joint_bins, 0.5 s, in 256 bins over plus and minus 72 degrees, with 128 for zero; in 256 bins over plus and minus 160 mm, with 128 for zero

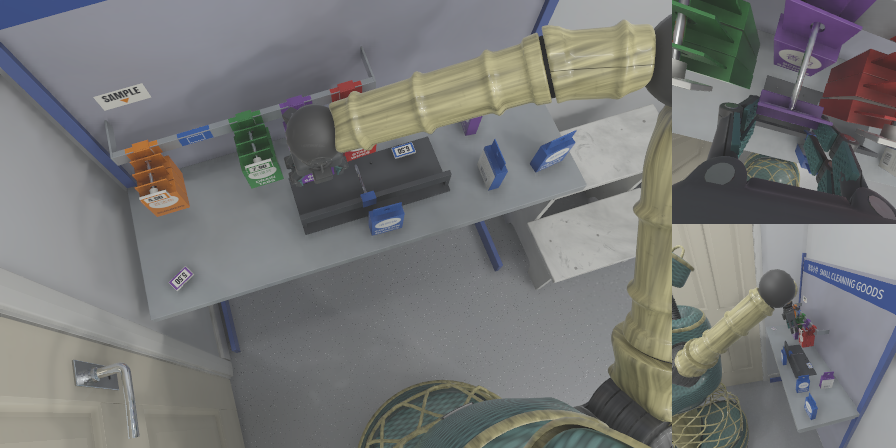R joints 135 19 55 108 113 63 82, 701 29 199, 26 -3 -97, -14 -99 0, 69. Torso joints 505. Camera 257 143 1115, 33 -10 -94, -43 -90 -5

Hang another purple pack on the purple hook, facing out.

125 127 127 119 128 130 121 152 128
